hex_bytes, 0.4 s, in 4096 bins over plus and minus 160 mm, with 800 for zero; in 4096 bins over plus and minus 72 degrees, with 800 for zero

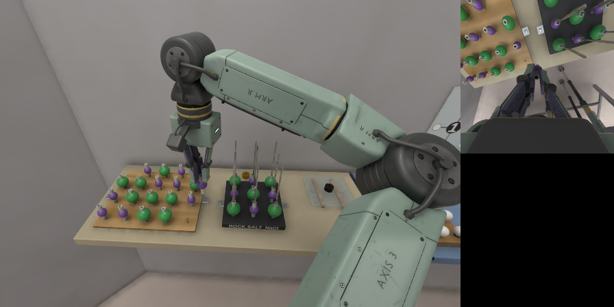R -66 318 368, 0 100 0, 94 1 -35, 8. Camera 501, 0 58 81, 100 0 0

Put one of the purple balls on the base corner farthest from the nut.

915A9644B800800800EEC
